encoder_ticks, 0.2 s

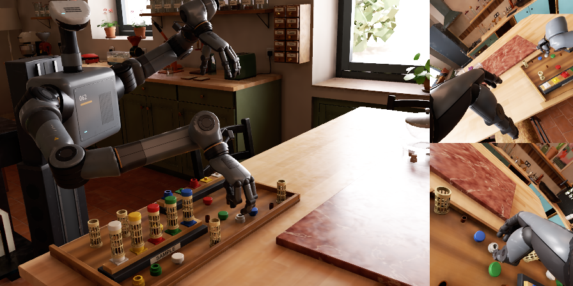R joints 52 44 -45 88 32 -84 68, 706 -224 55, 0 0 -100, 91 -42 0, 29, tips 16 24 124, 26 70 125, 6 70 124, -13 40 66. L joints 90 85 -51 105 -84 83 -150, 504 161 334, 0 0 -100, -97 26 0, 96, tips 17 13 122, 29 -106 123, 6 -107 125, -18 -107 121. Torso joints 655. Camera 1048 -1196 549, -37 88 -30, 93 37 -4
2640,2550,1537,3049,2413,1087,2821,29,16,24,124,26,70,125,6,70,124,-13,40,66,3073,3011,1463,3238,1092,2996,345,96,17,13,122,29,-106,123,6,-107,125,-18,-107,121,655

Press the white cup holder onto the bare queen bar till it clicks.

2624,2544,1529,3042,2398,1107,2828,20,17,30,123,25,65,124,6,67,124,-13,40,66,3072,3011,1463,3238,1092,2996,345,96,17,13,122,29,-106,123,6,-107,125,-18,-107,121,655
